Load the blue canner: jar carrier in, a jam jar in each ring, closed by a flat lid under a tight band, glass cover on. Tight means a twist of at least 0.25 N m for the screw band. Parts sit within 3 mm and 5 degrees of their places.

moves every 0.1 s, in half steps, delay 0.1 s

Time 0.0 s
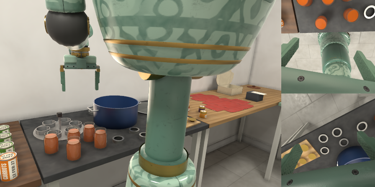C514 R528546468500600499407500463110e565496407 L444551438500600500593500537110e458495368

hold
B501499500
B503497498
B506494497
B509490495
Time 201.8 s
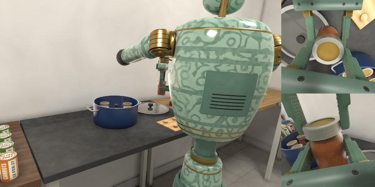C514 R534574576400501505505500600057e633566516 L538566575499600500454499411057e478525538

L500498500502600501500e509532495
L500498500500600500500
L500498500500600500500
L500498500502602501500
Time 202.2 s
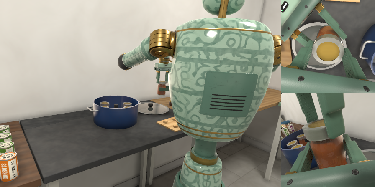C514 R534574576400501505505501600057e633566516 L538566575500600500405500467057e480531537

L501498498502602501500e502508496
L500498500502600501500
L500496500499592502500e498498499
L500498500499580502500
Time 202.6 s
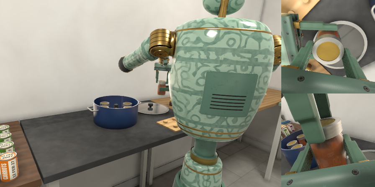C514 R534574576400501505505501600057e633566516 L538566575501600501408500540057e481533536

L500496500500548500500e498500499
L500498496500520500500
L499496497
hold
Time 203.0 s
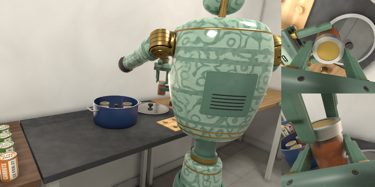C514 R534575576400501507507500600057e633566515 L538566575501600501418500557058e481534536

R501498498500496500533
hold
hold
R501498498
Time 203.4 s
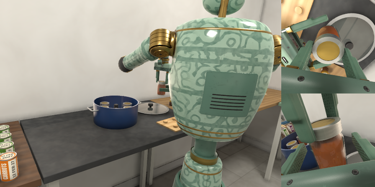C514 R534574576400501505505500600090e633566516 L538566575500600501419500559058e481534536

R505498498 L498498499
R520498497 L481496494500492500500
R545500496 L456494491500482500500
R574498493 L424494486500472500500
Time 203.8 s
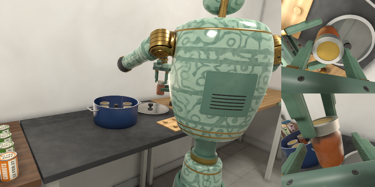C514 R539574576400501505505501600090e637567515 L533566575501600501415500553058e477533534

R594498493 L395494481500464500500
R584498491 L380494477500458500500
R561498492500500500500 L374492475499454502500
R537498493 L370492475499452502500e432470417
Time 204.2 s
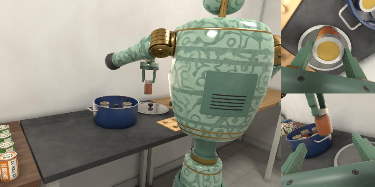C514 R556574574400502505505500600090e651569511 L508565570500600501403500525058e460527519

R521500496 L371494478499450502500e441466416
R510498497 L373496477499450502500
L375498478499450502500
L390520479501452503500
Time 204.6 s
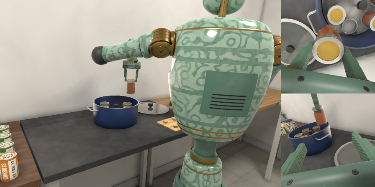C514 R559574574400502505505501600090e653569510 L480564565500600501401500487058e448518501

R500500500 L412546484501454503500
L438576488499458502500
L462594493500462500500
L483584495500470500500
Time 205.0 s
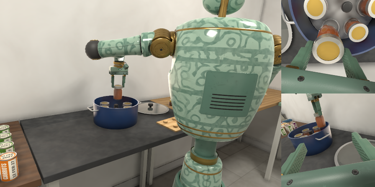C514 R559574574400501505505501600090e653569510 L465580563499600501410499456058e446515494

L495560496499480502500
L503536499500490500500
L503520499
L503508499
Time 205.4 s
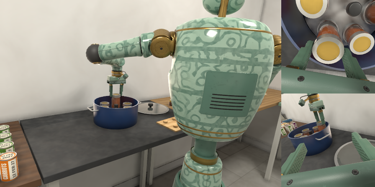C514 R559574574400501505505501600090e653569510 L464590563499600501415500448058e447519494

hold
hold
hold
L503520497501500503500
L503540497
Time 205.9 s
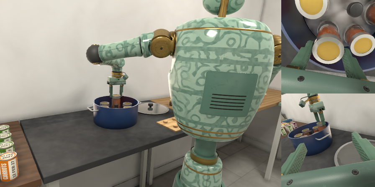C514 R559574574400501505505501600090e653569510 L465590563498600501415499448058e447520494

L502540496502500501500
L501528498
L501518498
L501510498
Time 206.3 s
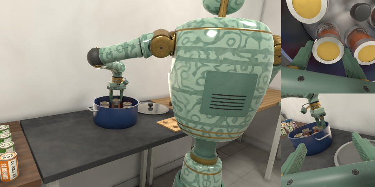C514 R559574574400501505505501600090e653569510 L465599563498600502415499448058e448524494

hold
hold
hold
L500498500500500500513
hold
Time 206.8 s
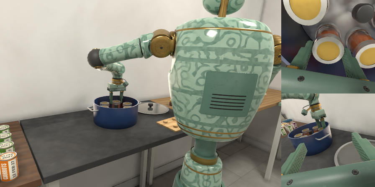C514 R559574574400501505505501600090e653569510 L465600562498600502415499448058e448524494

hold
hold
L501488498
L501466498
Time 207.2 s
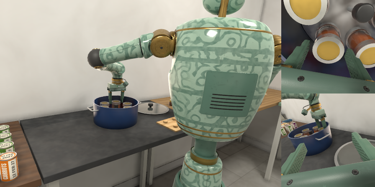C514 R559574574400501505505501600090e653569510 L465600562498600502415499448071e448524494

L507440505500502500500
L518420514500504500500
L539422527500508500500
L567444547498514499500
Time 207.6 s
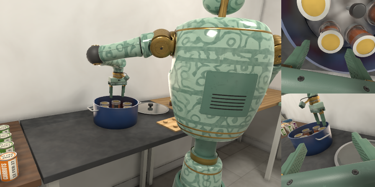C514 R559574574400501505505501600090e653569510 L468586565498600502414499450071e448520496

L588474566498520499500
L602500578498524499500
L608518580498526499500
L608530578498526499500
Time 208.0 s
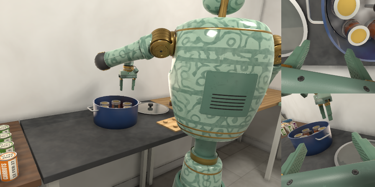C514 R559574574400501505505501600090e653569510 L487582579499600501407499464071e461533515

L607538576501526498500
L606544575501526498500
L600552573500526500500
L595562569500524500500
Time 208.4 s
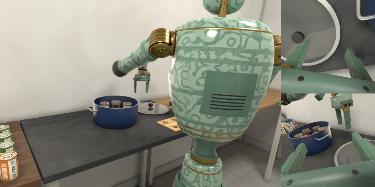C514 R559574574400501505505501600090e653569510 L510590596500600500401500483071e483541533

L576564552500520500500
L546560531503516499500
L518548514503510499500
L503534503
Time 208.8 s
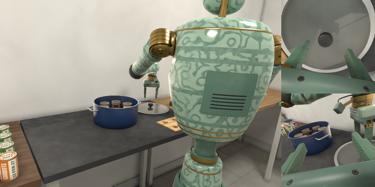C514 R559574574400501505505501600090e653569510 L524603606500600499400500497071e498544539

L500520500
hold
hold
hold
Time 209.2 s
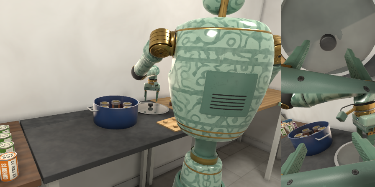C514 R559574574400501505505501600090e653569510 L524607606500600499400500498071e499544539

hold
hold
hold
L498500499
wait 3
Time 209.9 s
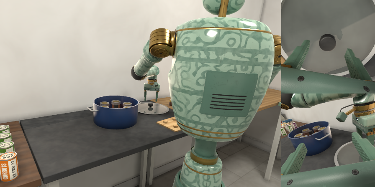C514 R559574574400501505505501600090e653569510 L524607606500600499400500497071e499544539

L501528498
L503554497
L503550497502500501500
L500528500
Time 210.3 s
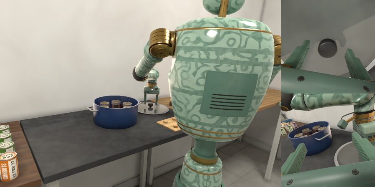C514 R559574574400501505505501600090e653569510 L524615606500600499400500498071e502546539

L498512499
hold
hold
hold
L500498500500500500460
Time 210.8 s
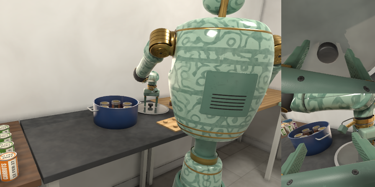C514 R559574574400501505505501600090e653569510 L524617606500600500400500497071e502547538

L500498500500500500460
L500498500500500500460
L500498500500500500490
L500496500500500500490
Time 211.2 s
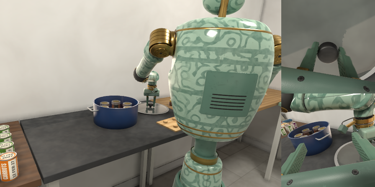C514 R559574574400501505505501600090e653569510 L524617606500600500400500497037e503547539

L500478500500500500490
L501452498500502500500
L499414497500506500500
L496382494500510500500
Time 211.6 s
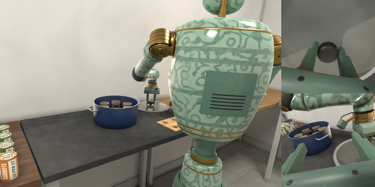C514 R559574574400501505505501600090e653569510 L524608606500600500400500499037e499545538

L488370487500512500500
L479380477500514500500
L464408462500516500500
L450442443500518500500
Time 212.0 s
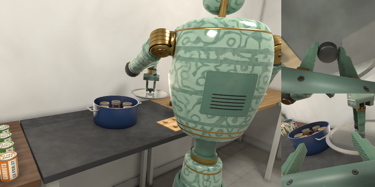C514 R559574574400501505505501600090e653569510 L519584601500600500400500510037e486539537

L433462421500518500500
L419470407498518499500
L413474400498518499500
L411474399498518499500
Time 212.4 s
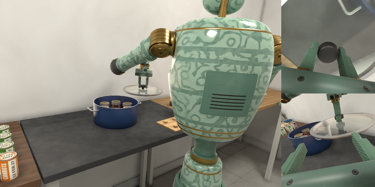C514 R559574574400501505505501600090e653569510 L503577582500600500403500524037e466535521

L411474399500520500500
L412476397499518502500
L412480397497516501500
L414482398497516501500
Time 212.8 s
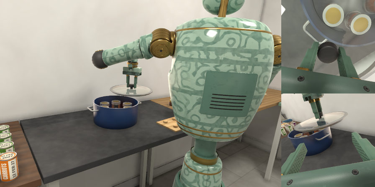C514 R559574574400501505505501600090e653569510 L484573560500600500407500537037e448520497

L418492404499516502500
L426502416499514502500
L448516442499510502500
L470528468499506502500
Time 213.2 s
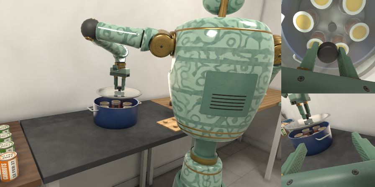C514 R559574574400501505505500600090e653569510 L469575543500600500411500546037e445488483

L488526487500504500500
L496516494
L501504498
hold
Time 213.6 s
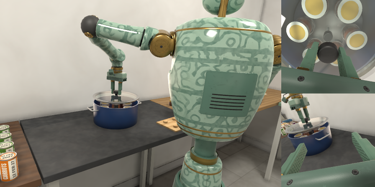C514 R559574574400501505505501600090e653569510 L467580542500600500412500548037e445489483

hold
hold
L501520498
L501540498
L500534500
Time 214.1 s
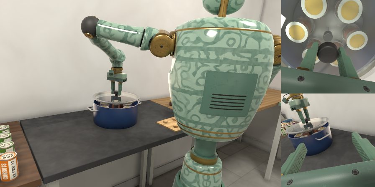C514 R559574574400501505505501600090e653569510 L467584541500600500412500548037e444492484

L500516500
L501504498
hold
hold
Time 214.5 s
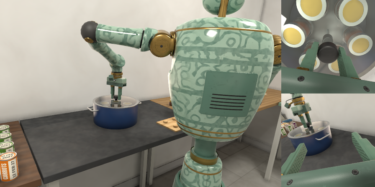C514 R559574574400501505505501600090e653569510 L467587542500600500412500548037e444494485

hold
L500502500500500500533
hold
hold
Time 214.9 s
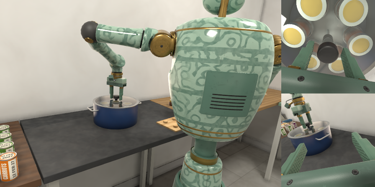C514 R559574574400501505505501600090e653569510 L467588542500600500412500548070e444495485

hold
L501486498
L501464498
L508442501
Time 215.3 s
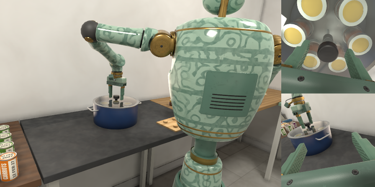C514 R559574574400501505505501600090e653569510 L467584542500600500412500548070e444492484

L517426505
L544432514
L585452526
L596472530
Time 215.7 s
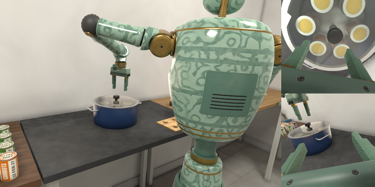C514 R559574574400501505505500600090e653569510 L478571545500600500412500548070e444492485

L578488527e503640540
L553498519e512612535
L534500512e513568527
L520500504
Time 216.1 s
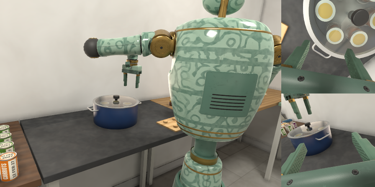C514 R559574574400501505505501600090e653569510 L490569549500600500412500548070e446515492

hold
hold
hold
hold
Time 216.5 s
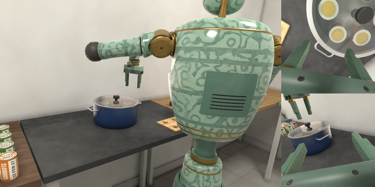C514 R559574574400501505505501600090e653569510 L491569549500600500412500548070e446516493

hold
hold
hold
hold
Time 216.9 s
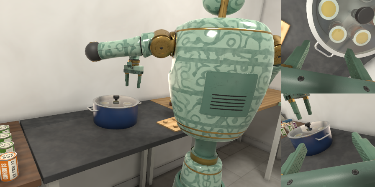C514 R559574574400501505505501600090e653569510 L491569549500600500412500548070e446516493

hold
hold
hold
hold
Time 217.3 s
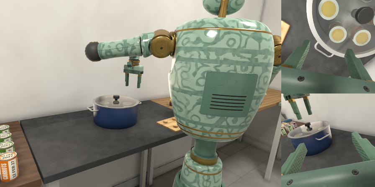C514 R559574574400501505505501600090e653569510 L491569549500600500412500548070e446516493

done
